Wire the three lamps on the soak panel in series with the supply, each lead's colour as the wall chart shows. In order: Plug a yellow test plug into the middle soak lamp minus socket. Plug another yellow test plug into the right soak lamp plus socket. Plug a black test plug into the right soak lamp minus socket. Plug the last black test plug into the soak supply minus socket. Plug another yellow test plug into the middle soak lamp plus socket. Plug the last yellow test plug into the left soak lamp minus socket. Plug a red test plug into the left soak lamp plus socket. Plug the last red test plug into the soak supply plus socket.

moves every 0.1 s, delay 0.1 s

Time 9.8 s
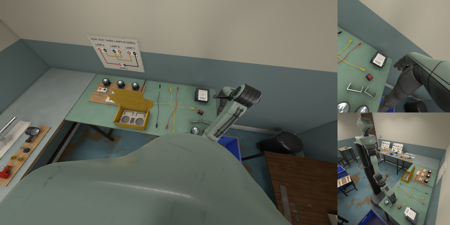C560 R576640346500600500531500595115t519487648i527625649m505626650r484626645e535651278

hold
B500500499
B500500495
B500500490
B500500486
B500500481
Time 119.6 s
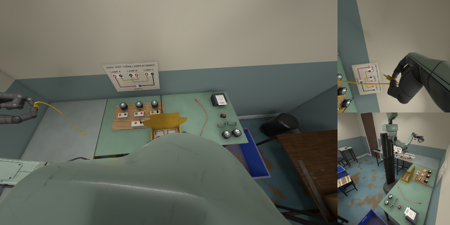C560 R364594312558559556458462583000t523542630i526565631m509554576r486552567e417618249

hold
hold
hold
hold
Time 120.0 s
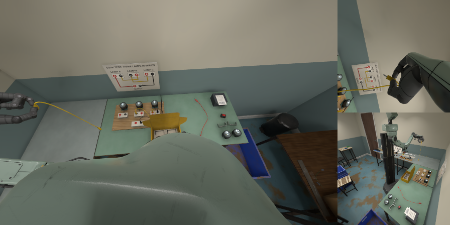C560 R364594312558559556458462583000t523542630i526565631m509554576r486552567e417618249

hold
hold
hold
hold
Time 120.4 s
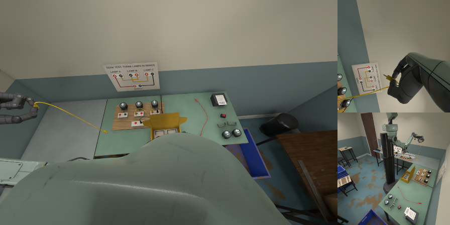C560 R364594312558559556458462583000t523542630i526565631m509554576r486552567e417618249

R500504500e500505500
R500512500e500513500
R500519500e500520500
R500524500e501524500
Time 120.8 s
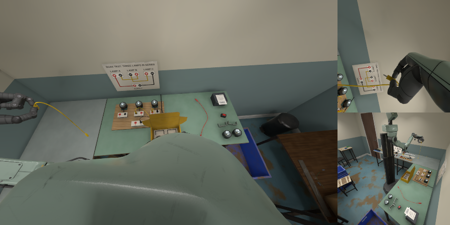C560 R364594312558559556458462583000t523542630i526565631m509554576r486552567e417619250

R500527500e502525500
R501524500e502523500
R501521500e501521500
R500519500e500520500
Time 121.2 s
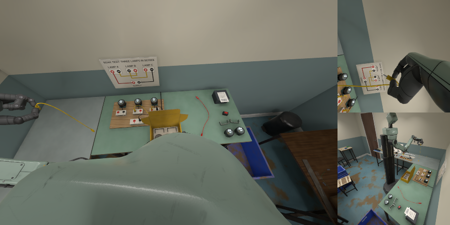C560 R364595312558559556458462583000t523542630i526565631m509554576r486552567e418620249

R500520500e500521500
R500519500e500521500
R500515500e498518500
R500507500e498510500
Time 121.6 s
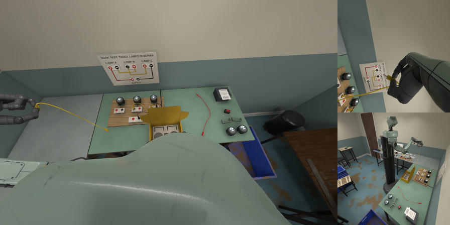C560 R364595312558559556458462582000t523542630i526565631m509554576r486552567e417619249

hold
hold
hold
hold
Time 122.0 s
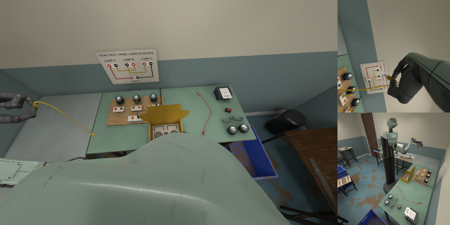C560 R364593312558559556458462583000t523542630i526565631m509554576r486552567e417618250

hold
hold
R502511499499500499500
R503524499499500498500
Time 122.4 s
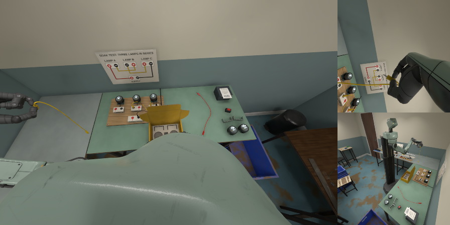C560 R364594312558559556458463583000t523542630i526565631m509554576r486552567e417619249

R504537501499501497500
R506545503498501495500
R510549507497501494500
R515548512497502495500t501509497i502490493
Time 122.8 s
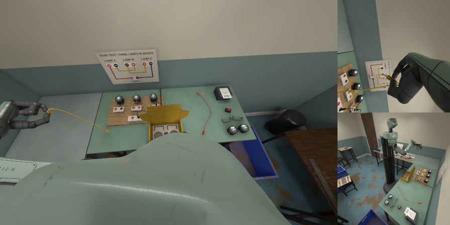C560 R366609312561557555457467584000t523542630i526565631m509554576r486552567e422625250

R521543521498503495500t501510496i502489492
R525536528498503494500t501509497i501490493
R528530534498504494500t501507497i499491494
R530525537499504495500t501508497
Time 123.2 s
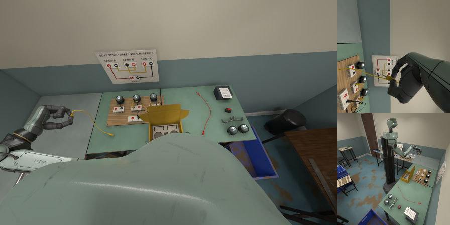C560 R377629323569553549458474587000t523542630i527565631m509554576r486552567e432635256

R531523537499504495500
R532522537498504495500t501509496i501489492
R532523536498503495500t501508497i501491494
R532525534498503494500t502509496i503489493
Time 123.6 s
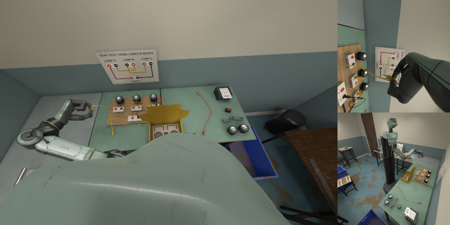C560 R391640339576548543462480590000t523542630i525565631m509554576r486552567e440640264

R533528531498502494500t502511495i503488492
R533529529498502495500t501513494i501486490
R533529529498502495500t502514493i499485489
R533529530497502495500t502516492i501484488
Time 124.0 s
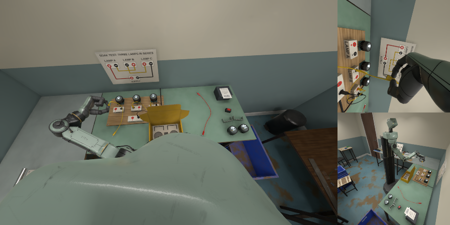C560 R406652353582542538464486592000t523542630i527565631m509554576r486552567e449645269

R533529530497501496500
R531527529498500496500
R527523525498500497500
R523519521498500498500
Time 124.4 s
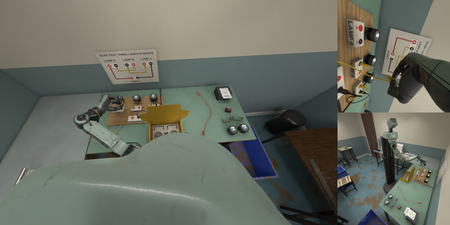C560 R420664366586538535466493594000t523542630i525565631m509554576r486552567e456648273

R520517518498500498500
R519516517498500498500
R519516517498500498500
R518517517t502514493i503485489
